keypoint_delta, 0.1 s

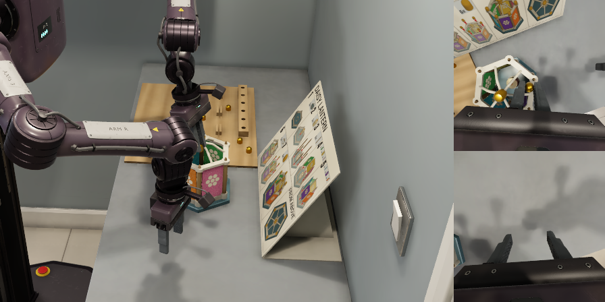R -81 1029 1146, -1 100 0, -37 0 -93, 64. L -28 932 1382, 23 97 -11, -45 1 -89, 15. Base. Camera 1123, 2 57 82, 100 -4 0

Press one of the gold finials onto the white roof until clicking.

R500500501 L500517487508499513494500486
